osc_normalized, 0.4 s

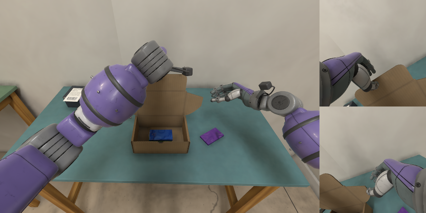R 564 -216 206, 23 84 -50, 97 -26 0, 26, tips 15 26 125, 21 68 125, 4 67 125, -13 68 122. L 577 -1 307, 47 -1 -88, -88 0 -47, 27, tips 15 -26 124, 21 -67 125, 4 -68 125, -12 -68 122. Base. Head 0 42. Camera 89 0 580, 74 0 -67, 0 -100 0

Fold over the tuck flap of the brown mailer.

[0.000, 0.000, 0.000, 0.000, 0.000, 0.000, 0.45, 0.000, 0.000, 0.000, 0.000, 0.000, 0.000, 0.000, 0.000, 0.000, 0.000, 0.000, 0.000, -0.004, -0.002, -0.103, 0.000, 0.000, 0.000, 0.61, -0.001, -0.028, -0.003, 0.000, 0.032, 0.000, 0.000, 0.021, 0.002, 0.000, 0.031, 0.000, 0.000, 0.000, 0.000, 0.000, 0.000]
